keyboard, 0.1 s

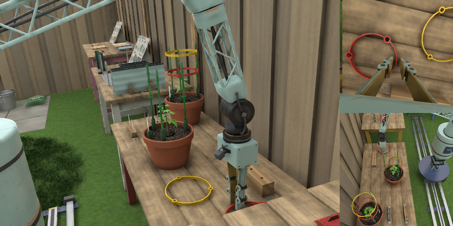R 179 670 882, -1 100 0, -37 0 93, 26. Base. Camera 699, -3 35 94, 100 8 0

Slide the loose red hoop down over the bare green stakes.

-
